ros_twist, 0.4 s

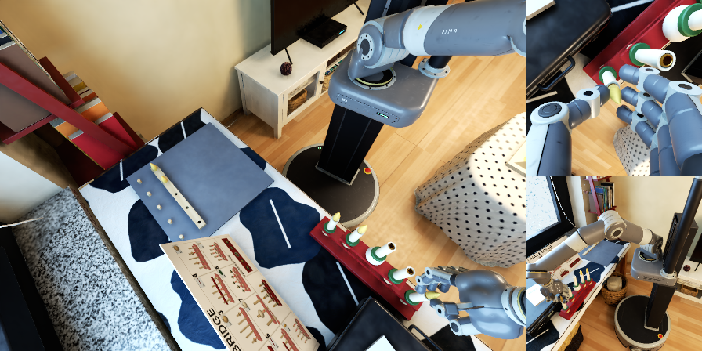R 551 395 185, -3 -20 -98, -81 -57 14, 12, tips 0 -17 175, 30 14 177, 0 18 178, -30 15 177. Base. Camera 792 99 831, -39 -30 -87, -55 83 -4

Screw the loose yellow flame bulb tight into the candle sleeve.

twist: {linear: {x: -0.001, y: -0.001, z: 0.002}, angular: {x: 0.04, y: 0.24, z: 1.09}}
gripper: {position: 0.016}
thumb: {thumb_x: 0.000, thumb_y: -0.017, thumb_z: 0.004}
index: {index_x: 0.000, index_y: 0.005, index_z: 0.000}
middle: {middle_x: 0.000, middle_y: 0.017, middle_z: 0.002}
ring: {ring_x: 0.000, ring_y: 0.004, ring_z: 0.001}
cmd_vel: {linear: {x: 0.000, y: 0.000}, angular: {z: 0.000}}
